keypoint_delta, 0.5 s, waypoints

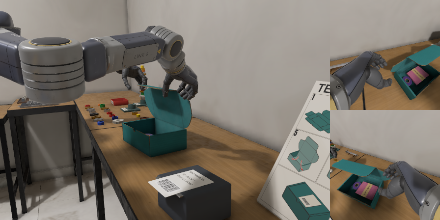R 23 118 876, -32 77 55, 83 -6 56, 41, tips 15 20 124, 21 75 125, 4 76 125, -12 76 122, -27 78 109. L -129 132 1218, 24 78 -58, -95 6 -31, 44, tips 15 -17 124, 21 -76 125, 4 -76 125, -12 -77 122, -28 -78 109. Base. Camera 1095, -1 20 98, 100 3 0

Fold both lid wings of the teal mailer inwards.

R591528496466463516471466525t500498500i500500500m500499500r500500500l500500500 L510516514536456462521461475t500498499i500501500m500502500r500502500l500500500 B500500500
